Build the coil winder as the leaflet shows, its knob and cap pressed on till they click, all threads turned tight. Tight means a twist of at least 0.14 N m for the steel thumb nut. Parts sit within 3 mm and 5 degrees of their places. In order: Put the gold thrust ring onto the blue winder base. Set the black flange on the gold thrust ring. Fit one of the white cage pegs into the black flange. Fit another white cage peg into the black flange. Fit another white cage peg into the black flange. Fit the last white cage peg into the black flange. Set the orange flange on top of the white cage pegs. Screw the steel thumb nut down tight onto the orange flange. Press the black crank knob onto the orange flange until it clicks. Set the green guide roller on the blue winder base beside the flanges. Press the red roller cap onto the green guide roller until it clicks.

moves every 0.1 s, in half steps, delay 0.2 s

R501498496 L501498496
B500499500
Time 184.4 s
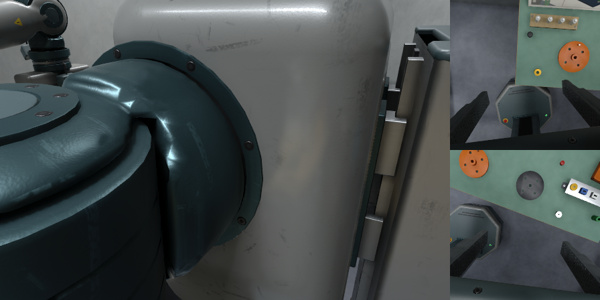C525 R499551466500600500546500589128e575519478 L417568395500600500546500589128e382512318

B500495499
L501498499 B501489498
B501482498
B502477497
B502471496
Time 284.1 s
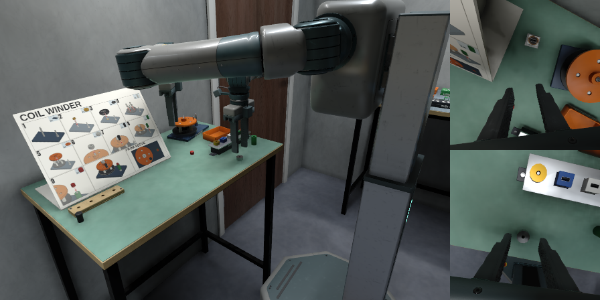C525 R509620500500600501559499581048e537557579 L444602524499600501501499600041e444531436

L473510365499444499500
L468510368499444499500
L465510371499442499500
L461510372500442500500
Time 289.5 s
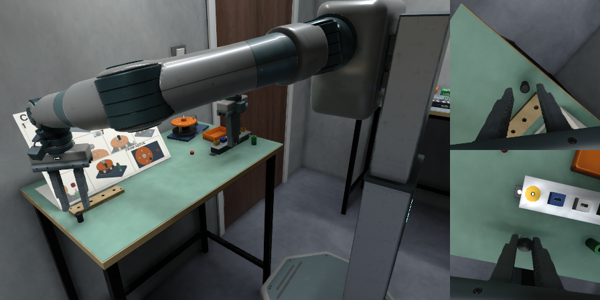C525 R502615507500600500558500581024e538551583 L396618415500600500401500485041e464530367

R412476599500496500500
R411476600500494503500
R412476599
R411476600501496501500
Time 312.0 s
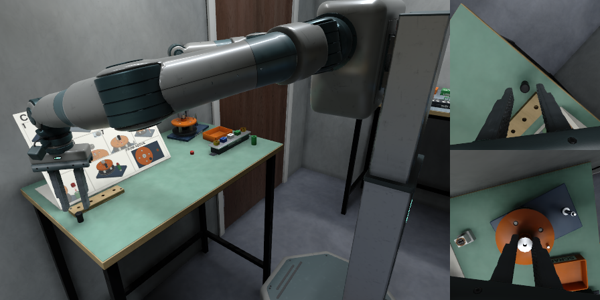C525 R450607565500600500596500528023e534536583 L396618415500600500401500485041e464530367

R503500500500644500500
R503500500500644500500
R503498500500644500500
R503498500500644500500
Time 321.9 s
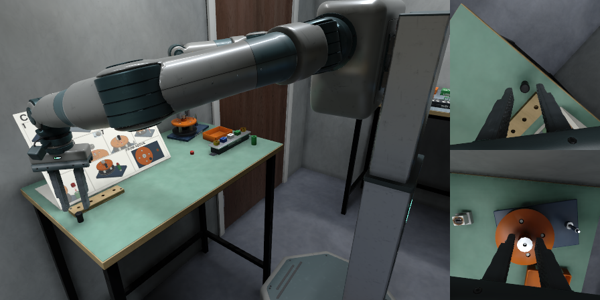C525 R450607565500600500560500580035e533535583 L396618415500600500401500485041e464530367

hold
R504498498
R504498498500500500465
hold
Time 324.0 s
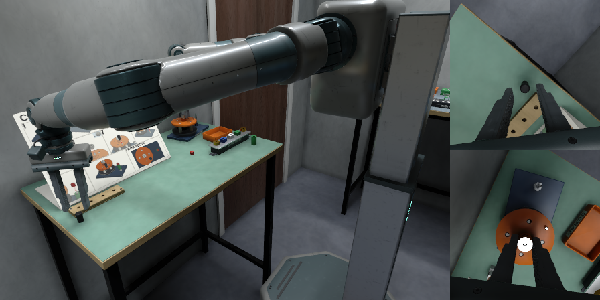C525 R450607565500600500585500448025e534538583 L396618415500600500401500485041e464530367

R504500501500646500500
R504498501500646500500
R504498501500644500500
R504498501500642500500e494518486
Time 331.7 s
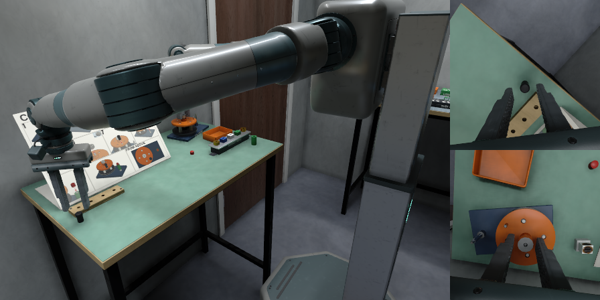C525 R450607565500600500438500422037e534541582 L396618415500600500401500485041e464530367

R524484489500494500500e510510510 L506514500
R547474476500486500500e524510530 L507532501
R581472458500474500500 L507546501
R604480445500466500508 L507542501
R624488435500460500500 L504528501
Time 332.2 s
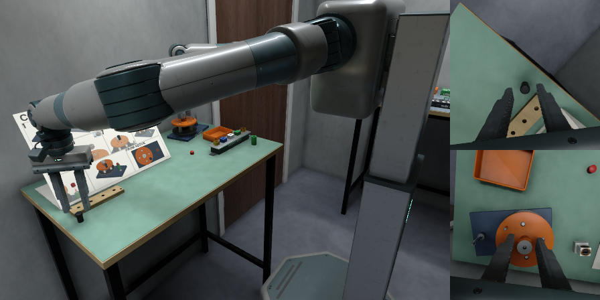C525 R452606564500600500440500420037e535542584 L396621415500600500401500485041e464530367

R631492434499456499500 L503512500500500500460
R635494438499454499500 L503502500
R637492445499454499500
R640494453499456499500e551492551
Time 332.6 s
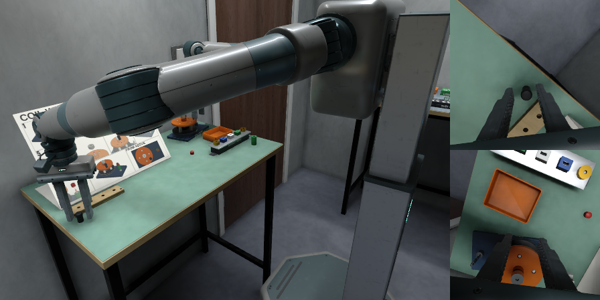C525 R473603553499600501461500408045e547545597 L396627415500600500401500485017e463532368

R645492460498456496500e551482551
R645492469498456496500e552482549
R648494474498456496500
R647494481500456497500
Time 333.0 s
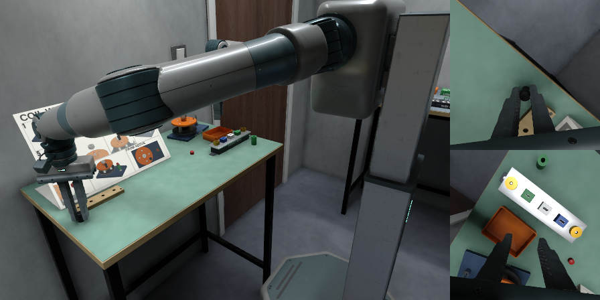C525 R492602546498600501482500402045e554545604 L397627415500600500401500485017e463532368

R644494484500456497500
R624494488500462497500
R599496491500470497500
R562498495
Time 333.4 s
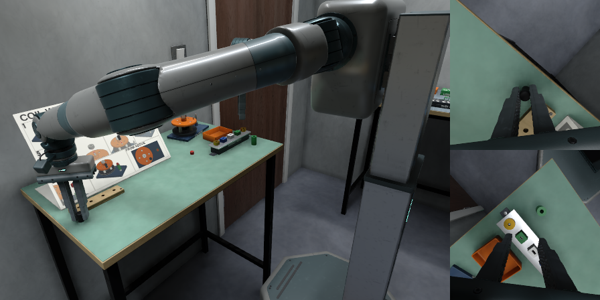C525 R519601542499600501510501401045e566544613 L397627415500600500401500485017e463532368

hold
R511498500499498499500
R506498500499498499500
hold
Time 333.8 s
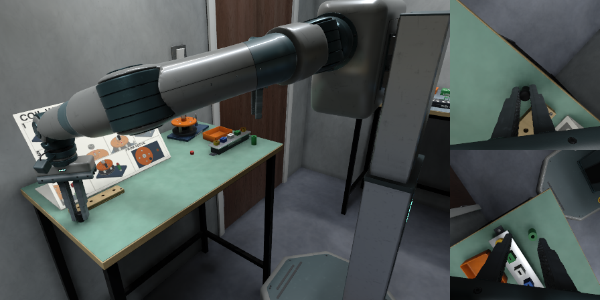C525 R528600541499600501520501402045e568545615 L397627415500600500401500485017e463532368

hold
hold
L503466503
L504436507500502500500
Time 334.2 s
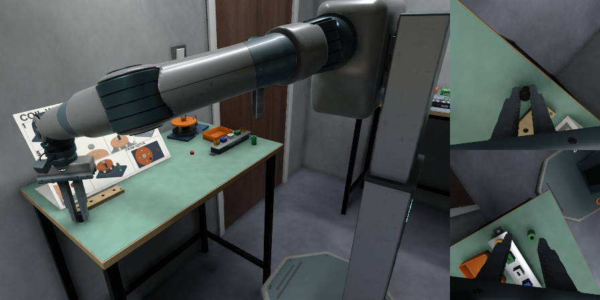C525 R529600541500600500521500402045e569544615 L397627415500600500401500485017e463532368

L515408531500512500500
L533404558500524500500
L547426591500536500500
L557454611500542500500
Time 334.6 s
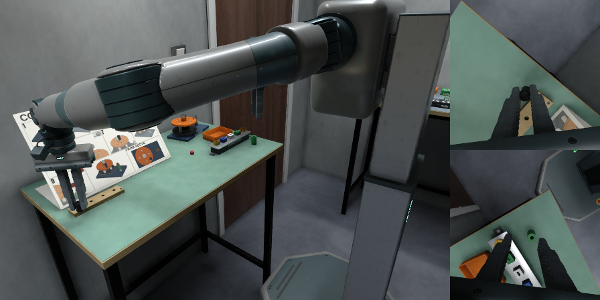C525 R529600541500600500521500402045e569544615 L398615419500600500401500490017e464529367

R501500501 L562480624499546499500
L563488628499548499500
L563490628500550500500
L565490627501550499500e464504565
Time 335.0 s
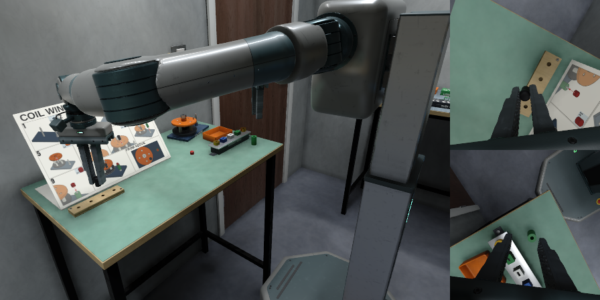C525 R528600541500600500521500402045e569545615 L407609439500600499401500515017e460529372

L566490628501550499500
L566490628501550499500
L565490630500550500500
L565492627500550500500
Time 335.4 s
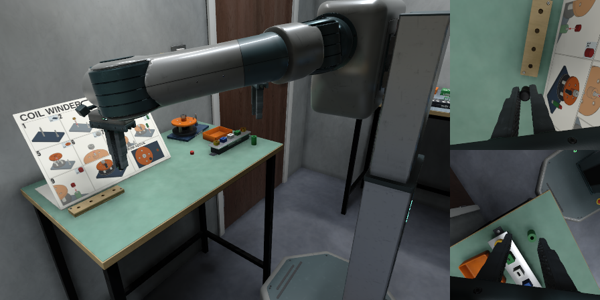C525 R529600541500600500521500402045e568545615 L416608457500600500408500540017e456530380

L563492628500548500500
L565492627501548499500
L563490628501548499500
R503498500 L565490627500550500500e475502614
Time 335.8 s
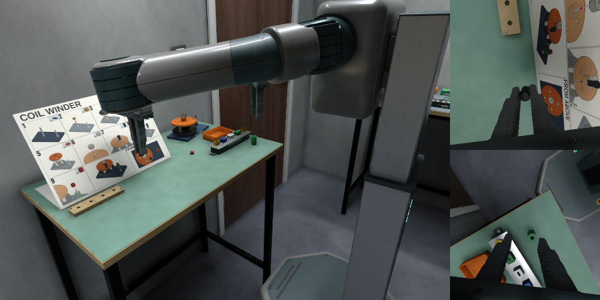C525 R528600541500600500521500402045e568545615 L428607481500600499426500567017e448532399

L565490627501550501500e480502621
L565490627501550501500e485502624
L563490628503548500500e491504626
L563490628501548499500e497502629
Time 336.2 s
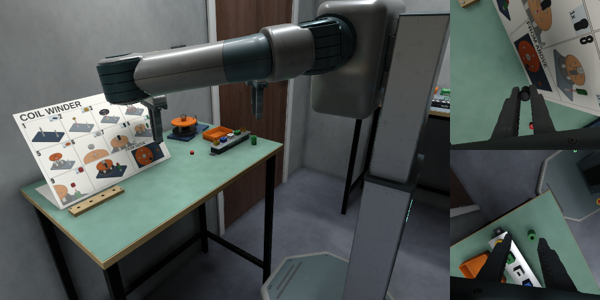C525 R528600541500600500521500402045e568545615 L437606500500600499445500584017e445532413

L562492630500548500500
L558490628501550501500
L553492630501550501500
L548490630501550501500
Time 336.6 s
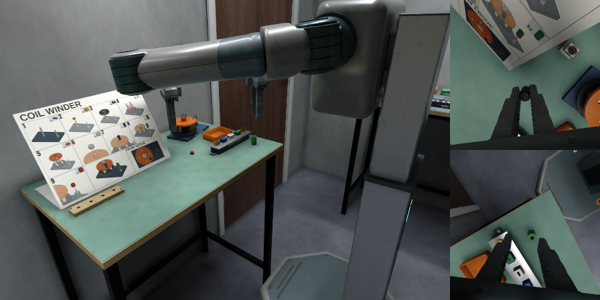C525 R528600541500600500521500402045e568544615 L447605522501600500471501596017e444533434

L541492632501548501500
L534490633501548501500
L525492634501548501500
L519490631501548501500
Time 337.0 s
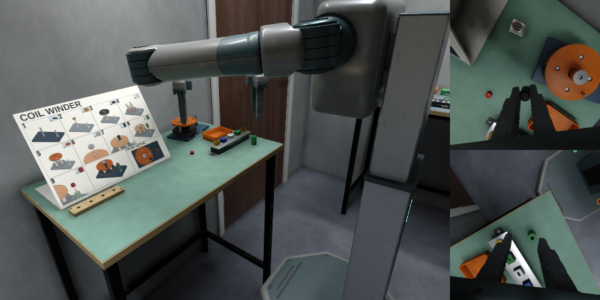C525 R529600541500600500521500402045e568544615 L454604544500600499499501600017e448532456

L513492614501542501500
L508492590503532500500
L503494555503520500500
hold
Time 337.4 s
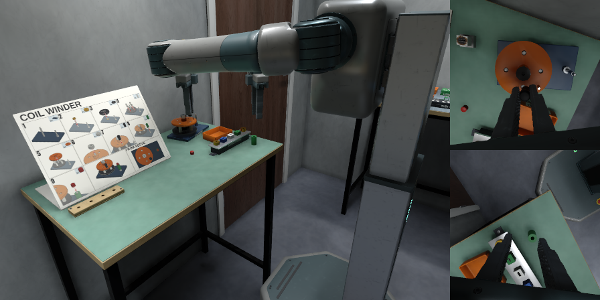C525 R529600541500600500521500402045e568544615 L457603567500600499528501596017e458531482

hold
hold
hold
hold
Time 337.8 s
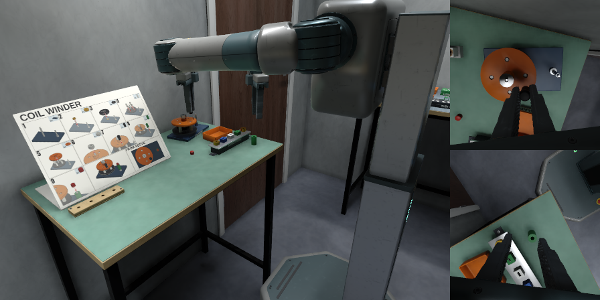C525 R529600541500600500521500402045e568544615 L457602570500600500532500595017e459531485

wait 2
L500500494
hold
L500500494499500501500
hold
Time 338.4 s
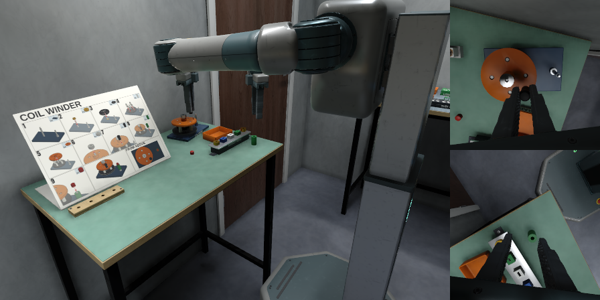C525 R529600541500600500521500402045e568544615 L457602570500600500531500595017e459531484

hold
hold
L511502494493500502500
L520506491487500505500
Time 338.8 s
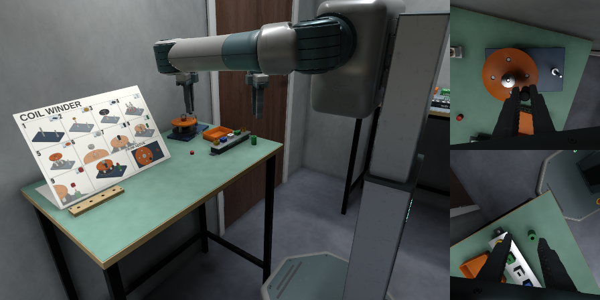C525 R529600541500600500521500402045e568544615 L457603570500600500531500595017e459531485

L521512492486500506500
L514514497
L506516497
L503516497
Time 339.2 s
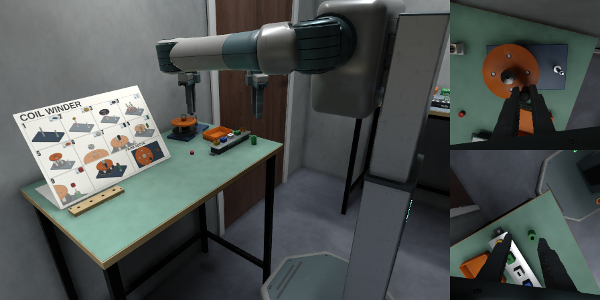C525 R529600541500600500521500402045e568544615 L459604569498600494531507595017e462531488

L500518497
L500520497
L501516499
hold
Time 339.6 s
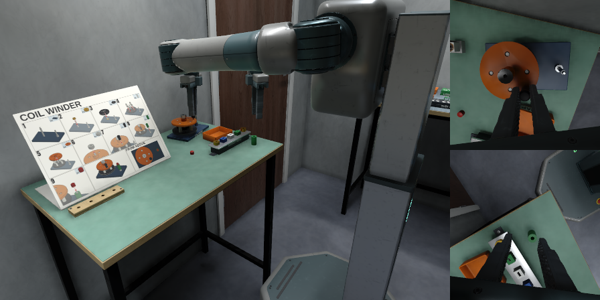C525 R529600541500600500521500402045e568544615 L460607569497600493531508595017e462533489

hold
hold
L501504496
L501508496
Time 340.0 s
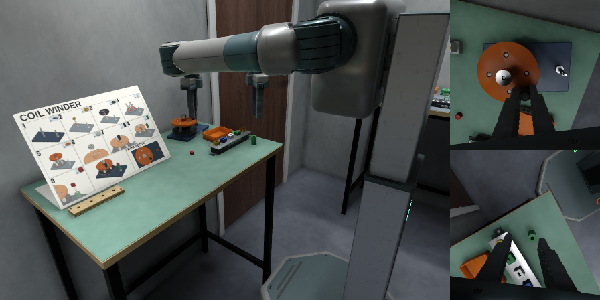C525 R529600541500600500521500402045e568544615 L460609569497600493531508595017e462533489

L501512496
L501516496
L501520496
L503524494
L501528493
L501530493
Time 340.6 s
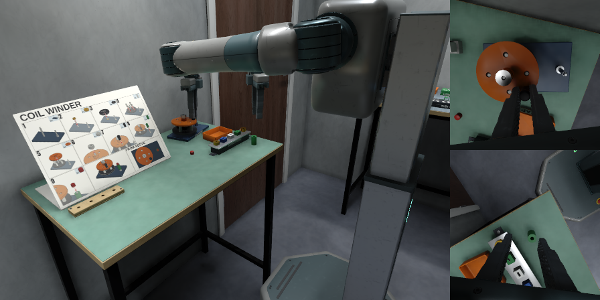C525 R529600541500600500521500402045e568544615 L460609569497600493531508595017e462534489

L501530493
hold
hold
L501518493
